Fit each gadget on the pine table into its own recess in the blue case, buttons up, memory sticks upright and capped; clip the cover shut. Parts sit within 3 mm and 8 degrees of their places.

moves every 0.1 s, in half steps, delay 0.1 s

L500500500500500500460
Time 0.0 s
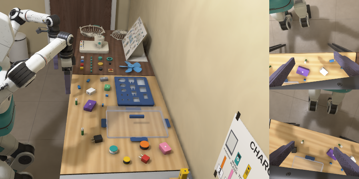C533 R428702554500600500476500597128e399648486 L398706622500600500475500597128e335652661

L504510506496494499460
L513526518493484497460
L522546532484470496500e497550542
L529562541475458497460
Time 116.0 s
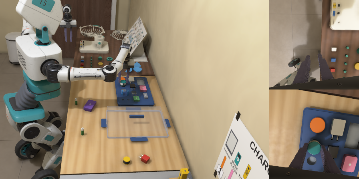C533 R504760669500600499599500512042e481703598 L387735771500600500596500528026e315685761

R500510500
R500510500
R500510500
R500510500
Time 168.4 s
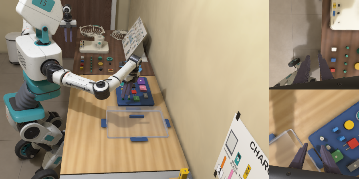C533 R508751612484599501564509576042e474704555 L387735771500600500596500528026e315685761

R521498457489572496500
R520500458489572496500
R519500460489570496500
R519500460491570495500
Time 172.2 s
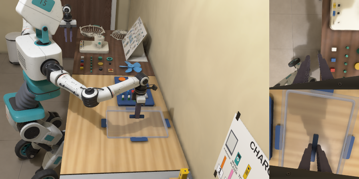C533 R527759571500600500511500401015e461705537 L387735771500600500596500528026e315685761

R500468500
R500442504500496500500
R496422509500488500500
R492420521500482500500
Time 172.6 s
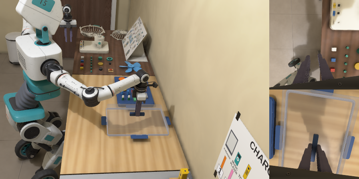C533 R527752571499600500512500401015e462704538 L387735771500600501596500528026e315685761

R487434534498478499500
R481454549498474499500e509482516
R474468563500468500500e513486518
R469480576502462501500e514492520
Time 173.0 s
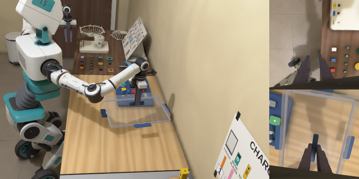C533 R524738578500600499529499404015e466700542 L387735771500600501596500528026e315685761

R462492593502454501500
R464498606500448500500
R467498614500442500500e528484549
R476500617501440503500e527468558
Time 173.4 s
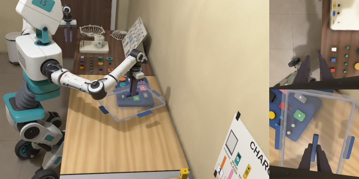C533 R517735598501600500559499420015e470699549 L387735771500600501596500528026e315685761

R490498616502442501500e527462568
R503498615500442500500e527466581
R513498616500442500500
R523500614501446498500
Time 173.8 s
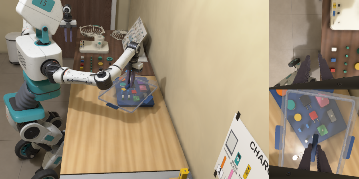C533 R514735624499600499589500455015e476692564 L387735771500600501596500528026e315685761

R529502610503450499500
R527510598503456499500
R524522582501464498500
R519534561501472498500
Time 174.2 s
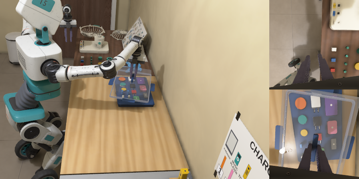C533 R519736648499600499600501492015e480689588 L387735771500600501596500528026e315685761

R513546539501478498500
R509550521501484498500
R505542508501492498500
R502526501500498500500
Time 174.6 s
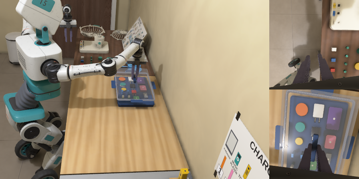C533 R522745658500600499599500511015e480693598 L387735771500600501596500528026e315685761

R499512497
hold
hold
hold
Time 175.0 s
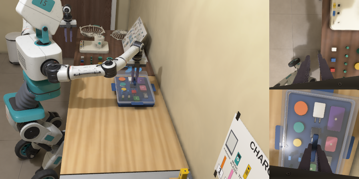C533 R523749658500600499599500512015e480695597 L387735771500600500596500528026e315685761

R500500500
R502504501
R502508501
R500510500502500501500
R498510499
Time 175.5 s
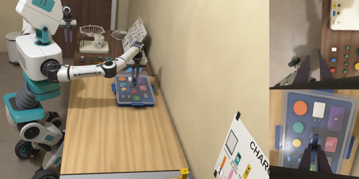C533 R523751658500600499599500512015e480695597 L387735771500600500596500528026e315685761

R500510500
R500510500
R500510500
R500514500
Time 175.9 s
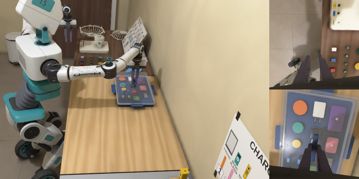C533 R523752658500600500599500512015e481696597 L387735771500600500596499528026e315685761

R500518500
R500500500
hold
hold
hold
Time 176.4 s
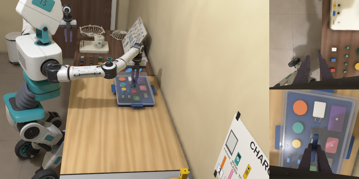C533 R523752658500600500599500512015e481696597 L387735771500600500596500528026e315685761

hold
hold
R490500498
R480500497
R467500496
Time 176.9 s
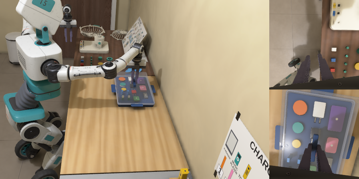C533 R522752658500600500599500512015e481696596 L388735771500600500596500528026e315685761

R461500496
R456500496
R456500496
R460500498
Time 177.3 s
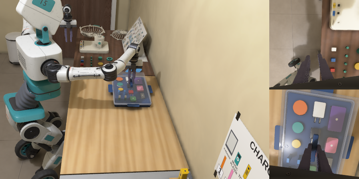C533 R516752657501600501599499511016e481697591 L388735771500600500596500528026e315685761

R468500499499498504500
hold
R494500500
hold
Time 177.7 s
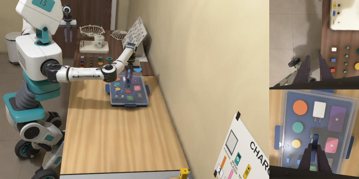C533 R512752656501600500599499511015e481697588 L387735771500600500596500528026e315685761

hold
R496502500499498502510
R496502500499498502509
hold
R500500500
R501490498 L511500494
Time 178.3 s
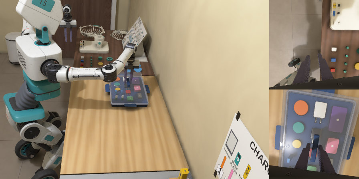C533 R512753657500600500599500512025e481697589 L387735771500600500596500528026e315685761

R501472498 L532502482499500497500
R502464488 L558504471498502495500
R503470469 L582508459497502490500
R507480443502500501500 L602508447498502489500
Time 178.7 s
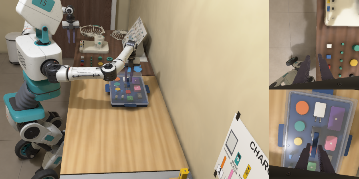C533 R512747655500600500599500512024e481695588 L397736766503600499596497527026e319683762

R511488414506502502500 L611508440497502486500e575468499
R514496392507502503500 L618508438495502485500e577470495
R514500381508500501500 L618510438496504483500
R513502383508500501500 L620510439496504481500
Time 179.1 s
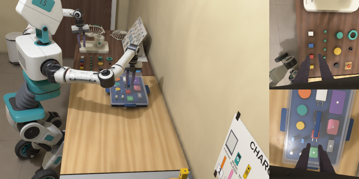C533 R514745634500600505599500511024e479696571 L421738753512599497596489526026e336676762

R513504387507500503500 L619508436495502481500
R512514402506500502500 L621508437495502481500
R510530418506500502500 L620508439495504479500e579498479
R508546439504500501500 L620510439495504479500
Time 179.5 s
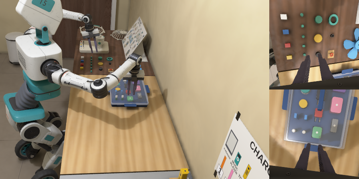C533 R517747611499599511599500511024e471699551 L447740739524597493595478524026e355675759

R505556459504500501500 L620508439495504479500
R502556477 L620508439496502481500
R502546490 L619508441496502481500
R501530498501502498500 L619508441496502481500
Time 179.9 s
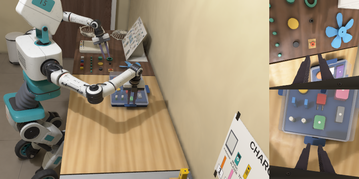C533 R518759603498599513599500511024e466703543 L473742725536592489592467522026e373676752

R500514500 L614510443496502481500
R500502500500500500500 L604514446498502484500
L592524456499502487500
L572536468501502487500
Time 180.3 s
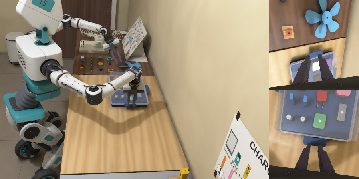C533 R518761603499599513599500511024e465704542 L497745712546588485588458522026e391682741

R500500500 L551548479500500489500
L530552488499500491500
L514546497
R500510500 L504546500
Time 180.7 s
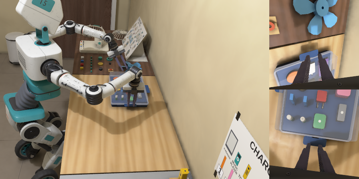C533 R518761603499599513599500511024e465704542 L506756708551585484585452521026e399690734

R500528500 L500556500
R499536504 L501552498
R498530512 L500534494
R498520516 L501518492
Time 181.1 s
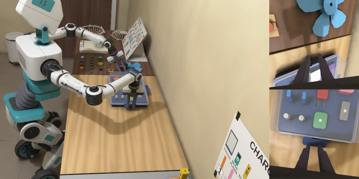C533 R518767604499599513599500511024e465705542 L507766707552584484585452521026e399696734

R499510515 L500508494
R498506510 L502502494
R498504510 L502500494
R501502509 L500500494
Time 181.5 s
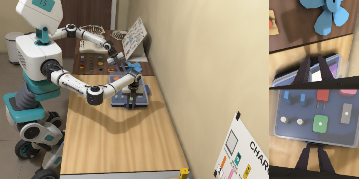C533 R517769607499599513599500511024e466706543 L507768706552584485585452521026e400697733

R500500506
hold
hold
hold
R501492496 L499494502
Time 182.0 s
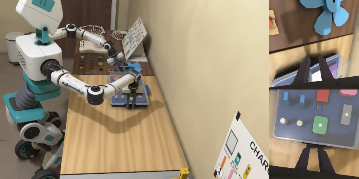C533 R517770607499599513599500511024e467706544 L507768706552584485585452521026e400697733

R502482488 L499484508
R502464484 L499464515
R501448485e496482494 L498448516e495488507
R501444492501506498500 L496444509503504499500e492468503
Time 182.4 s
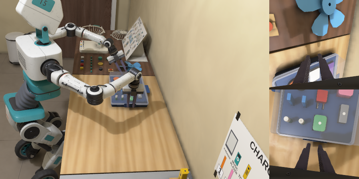C533 R518764605499599514599500511024e466705543 L507762708552584485585452521026e399695734

R504448501500512496500 L496446499507510498500e495458496
R509446514498522493500 L491442484511520498500
R518444531497530490500 L484444470517528500500
R525450546498538489500 L474448456520534497500
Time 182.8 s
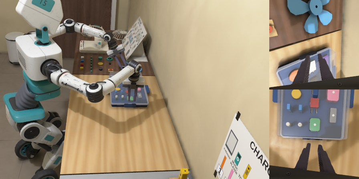C533 R519752607505599513600495498024e466701543 L505750706551585485586450509026e398688734

R534464558501544487500 L465462440523540496500
R542480570502550488500 L457480428527546497500
R550492581506556490500 L452492417530552499500
R553500591510564495500 L450498412533558498500
